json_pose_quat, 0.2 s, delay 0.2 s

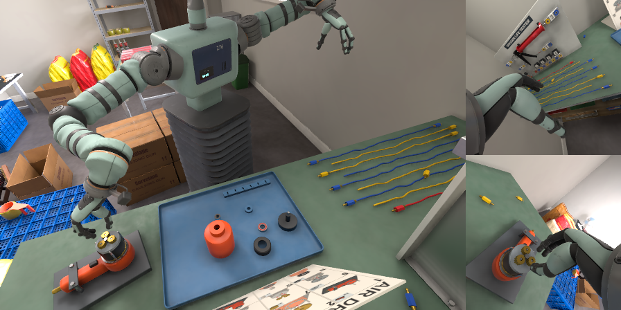R 363 -608 146, -3 -1 -100, -25 -97 1, 24, tips 13 21 104, 20 57 105, 5 58 105. L 455 233 362, 0 0 -100, -100 0 0, 81, tips 13 10 103, 18 -89 104, 3 -90 105. Base. Camera 846 -544 609, -61 47 -64, 67 73 -10
{"right": {"position": [0.363, -0.608, 0.146], "rotation": [0.004, 0.992, -0.125, -0.013], "gripper": 0.024, "thumb": [0.013, 0.021, 0.104], "index": [0.020, 0.057, 0.105], "middle": [0.005, 0.058, 0.105]}, "left": {"position": [0.455, 0.233, 0.362], "rotation": [0.000, -0.708, 0.707, 0.001], "gripper": 0.081, "thumb": [0.013, 0.010, 0.103], "index": [0.018, -0.089, 0.104], "middle": [0.003, -0.090, 0.105]}, "base": [0.000, 0.000, 0.000]}

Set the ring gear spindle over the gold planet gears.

{"right": {"position": [0.388, -0.596, 0.160], "rotation": [0.003, 0.997, -0.076, -0.009], "gripper": 0.054, "thumb": [0.013, 0.004, 0.104], "index": [0.020, 0.075, 0.105], "middle": [0.005, 0.075, 0.105]}}
